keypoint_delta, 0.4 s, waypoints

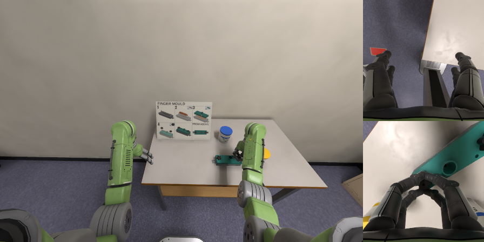R 377 704 427, 0 100 -1, -80 0 60, 0, tips 21 -2 145, 18 7 146, -18 5 144, -18 -5 143. L -244 623 353, 0 100 0, 99 0 14, 126, tips 18 74 147, 18 -74 147, -18 -74 147, -18 74 147. Base. Camera 761, 0 67 74, 100 0 0

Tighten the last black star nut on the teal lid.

R500499499485500494518500510t497523485i500467478m500471480r500527482 L500500500 B500500500
